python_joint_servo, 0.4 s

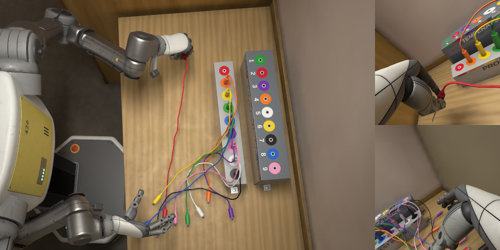R joints -29 9 -36 139 -28 -46 90, 407 -112 213, 54 67 -50, 78 -63 0, 104, tips 9 -10 133, 25 112 135, 7 113 135, -11 113 131. L joints -7 38 -16 131 -4 -84 52, 478 405 165, 11 13 -99, -91 -39 -16, 2, tips 16 -38 135, 17 -63 136, 7 -49 68, -11 -47 60. Torso joints 855. Base. Camera 512 -169 1460, -1 24 -97, 100 2 -1
right.servo_j([-0.511, 0.157, -0.636, 2.425, -0.484, -0.800, 1.578])
right.gripper.move(0.104)
right.move_thumb(0.009, -0.010, 0.133)
right.move_index(0.025, 0.112, 0.135)
right.move_middle(0.007, 0.113, 0.135)
right.move_ring(-0.011, 0.113, 0.131)
left.servo_j([-0.117, 0.668, -0.278, 2.284, -0.069, -1.461, 0.916])
left.gripper.move(0.002)
left.move_thumb(0.016, -0.038, 0.135)
left.move_index(0.017, -0.063, 0.136)
left.move_middle(0.007, -0.049, 0.068)
left.move_ring(-0.011, -0.047, 0.060)
torso.move(0.855)
base.move(0.000, 0.000, 0.000)

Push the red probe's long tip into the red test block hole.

left.servo_j([-0.049, 0.599, -0.112, 2.271, 0.105, -1.410, 1.016])
left.gripper.move(0.000)
left.move_thumb(0.017, -0.052, 0.131)
left.move_index(0.019, -0.050, 0.131)
left.move_middle(0.007, -0.048, 0.068)
left.move_ring(-0.011, -0.046, 0.060)
